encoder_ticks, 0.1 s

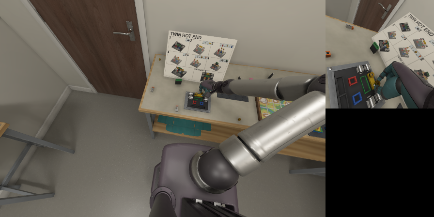R joints 50 59 44 108 -18 3 -49, 540 -25 54, 4 2 -100, 81 58 4, 3, tips 15 35 124, 15 61 125, 7 45 63, -10 42 56, -22 42 51. Torso joints 775. Base. Camera 6 162 791, 46 7 -88, 14 -99 0
2619,2721,2544,3278,1844,2079,1495,3,15,35,124,15,61,125,7,45,63,-10,42,56,-22,42,51,775,0,0,2048

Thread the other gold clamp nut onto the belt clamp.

2614,2725,2537,3276,1846,2072,1498,0,18,51,119,18,45,120,7,44,63,-10,42,56,-21,41,52,775,0,0,2048
